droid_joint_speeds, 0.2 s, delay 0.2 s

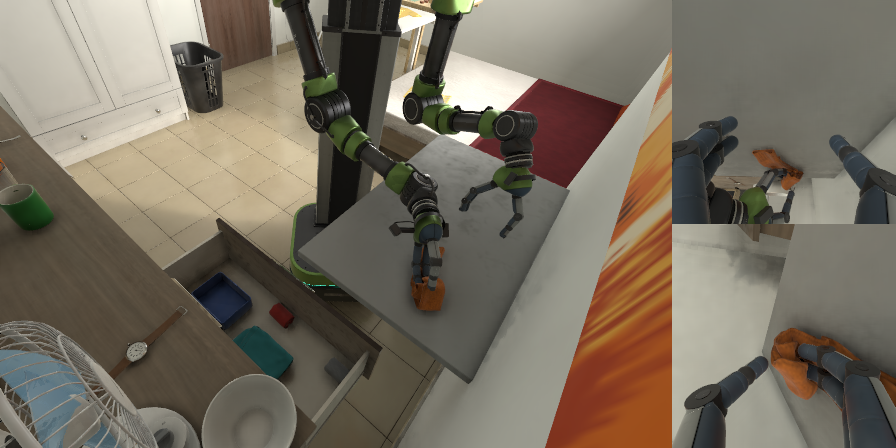R joints -43 22 62 -104 -46 -76, 680 129 893, 83 -2 -55, -55 1 -83, 33, tips 0 -26 146, 12 23 146, -12 24 146. L joints 26 -9 124 13 -68 -154, 485 317 901, 33 -38 -87, 77 64 1, 100, tips 0 59 145, 12 -58 147, -12 -58 147. Torso joints 619. Base. Camera 1072 -115 1487, -68 6 -73, 1 100 7

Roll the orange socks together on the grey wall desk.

[-0.10, -0.01, 0.09, 0.20, -0.22, -0.22, 0.74, 0.000, 0.000, 0.000, 0.000, 0.000, 0.000, 0.000, 0.000, 0.000, 0.00, 0.00, 0.00, 0.00, 0.00, 0.00, 0.21, 0.000, 0.000, 0.000, 0.000, 0.000, 0.000, 0.000, 0.000, 0.000, 0.000, 0.000, 0.000, 0.00]
